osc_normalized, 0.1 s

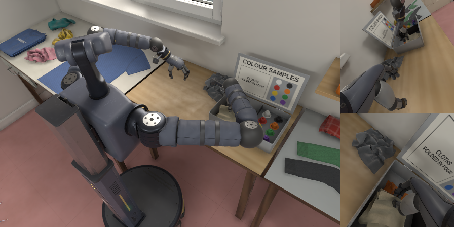R 534 -305 55, -24 2 -97, 97 -7 -25, 1, tips 16 41 122, 24 57 125, 7 57 125, -10 43 56, -22 42 51. L 538 29 132, -1 0 -100, -44 90 0, 61, tips 15 -9 124, 24 -84 125, 6 -85 125, -10 -40 66, -21 -39 60. Base. Camera -259 -649 1006, 47 47 -75, 61 -79 -11

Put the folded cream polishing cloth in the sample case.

[-0.002, 0.005, -0.003, -0.001, -0.001, -0.014, 1.00, 0.000, 0.000, 0.000, 0.000, 0.000, 0.000, 0.000, 0.000, 0.000, 0.000, 0.000, 0.000, 0.000, 0.000, 0.000, 0.000, 0.000, 0.000, 0.000, 0.000, 0.000, -0.27, 0.000, 0.000, 0.000, 0.000, 0.000, 0.000, 0.000, 0.000, 0.000, 0.000, 0.000, 0.000, 0.000, 0.000, 0.000, 0.000, 0.000, 0.000]
